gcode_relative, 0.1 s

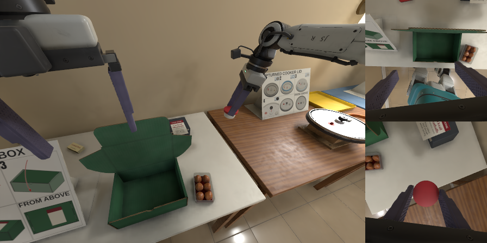R 595 -180 239, 4 21 -98, 98 -20 0, 57. L 299 176 366, 0 0 -100, 49 -87 0, 128. Base. Head 3 40. Camera 155 4 528, 76 4 -64, 5 -100 0

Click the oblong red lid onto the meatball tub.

T1 G91 G1 X0.0 Y0.0 Z0.0 A0.0 B0.0 C0.0 S47.0
T2 G91 G1 X16.4 Y10.9 Z-3.1 A0.0 B0.0 C0.0 S122.0
